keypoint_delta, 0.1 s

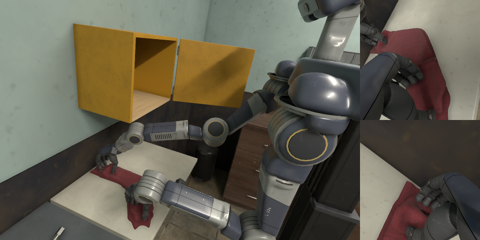R -243 566 718, -5 100 2, -94 -5 33, 44, tips 15 17 124, 21 76 125, 4 76 125, -13 77 121, -27 79 109. L -57 566 523, -1 100 3, 39 3 -92, 56, tips 15 -11 125, 21 -82 126, 4 -82 126, -13 -83 122, -28 -85 109. Base. Camera 1428, 5 38 92, 99 -14 0

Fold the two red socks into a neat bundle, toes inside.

R498499501504500498496500500t500499500i500500500m500500500r500500500l500500500 L500500497t500500500i500500500m500500500r500501500l500500500 B500500500
